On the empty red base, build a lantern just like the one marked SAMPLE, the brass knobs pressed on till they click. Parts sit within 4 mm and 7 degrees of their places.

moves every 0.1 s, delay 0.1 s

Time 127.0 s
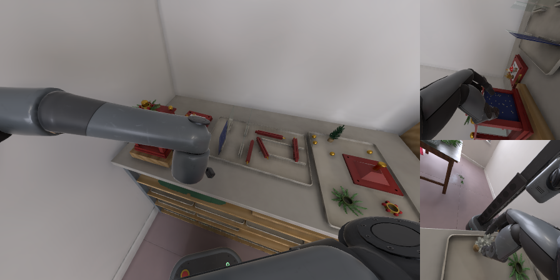C546 R645610273499600498421498438010t517527624i525563625m506544575r487540567e611511245 L469586342441567546471535411017t517477624i525431625m506456575r487460567e407526294

Rt500502499i500497499
Rt501506498i500494497m500500497r500500497
hold
Rt501508498i499493498m500500497r500500497
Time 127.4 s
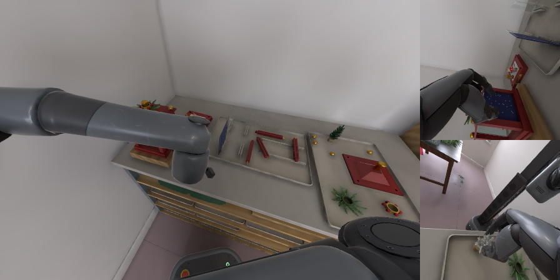C546 R645610273499600498421498438008t516528623i525561624m506544574r487540565e611510244 L469586342441567546471535411017t517477624i525431625m506456575r487460567e407526294

Rt501508499m500500497r500500497
Rm500500497r500500497
Rm500500497r500500497
hold
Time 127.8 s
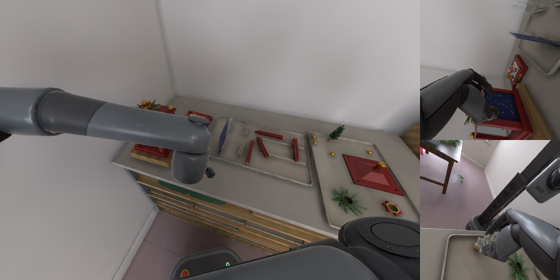C546 R645610273499600498421498438008t516528624i525561625m506544570r487540562e611511245 L469586342441567546471535411017t517477624i525431625m506456575r487460567e407526294

R500498500m500500497r500501498
R500490500
R500479500500501500500
R499467503500504500500m500500498r500501498
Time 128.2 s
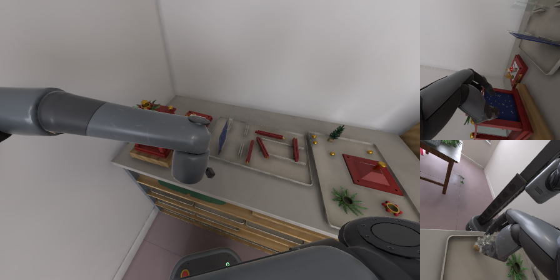C546 R645607273499600498421498438008t516529624i525561625m506544567r487541559e610510244 L469586342441567546471535411017t517477624i525431625m506456575r487460567e407526294

R496459508500507500500
R491459520500510500500
R486465532500511500500
R482476542500511501500
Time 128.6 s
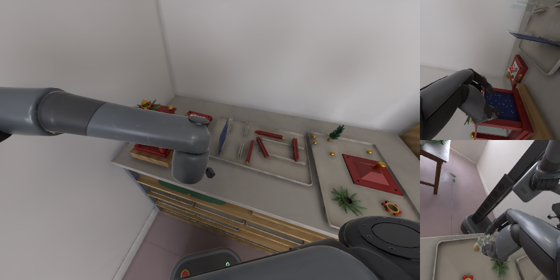C546 R642590279499600499415498448008t516529624i525561625m506544565r487542558e607506239 L469586342441567546471535411017t517477624i525431625m506456575r487460567e407526294

R480486548500510501500
R479492550500509501500
R478493549500510500500
R477493548500510500500
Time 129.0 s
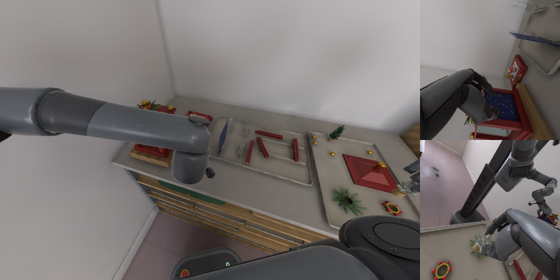C546 R633584299498600498408497461008t516529624i525561625m506544565r487542558e610509244 L469586342441567546471535411017t517477624i525431625m506456575r487460567e407526294

R475492548500509500500
R473492547501509500500
R472492546501509500500
R471491543500509500500t503507498 L500500500
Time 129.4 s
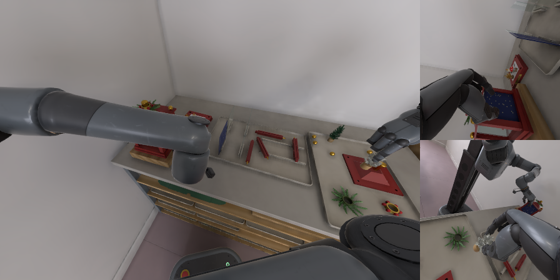C546 R622581320498600498403498475008t516529624i525561625m506544565r487542558e613514252 L469586342441567546471535411017t517477624i525431625m506456575r487460567e407526294

R469491543501510500500
R467491542501510500500
R466491541501509500500
R464490540501509500500
